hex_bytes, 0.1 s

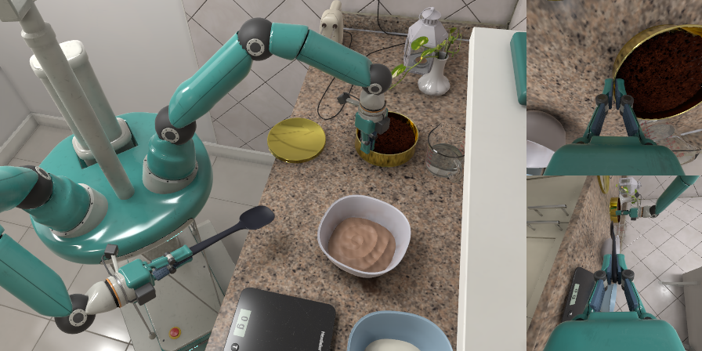R -243 835 461, 77 21 60, 17 -98 13, 7. L 203 931 825, 1 100 0, 76 -1 65, 4. Camera 989, -7 78 62, 100 9 0

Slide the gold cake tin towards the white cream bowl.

800800800800800800FEA7FB7117FE800800800FF1
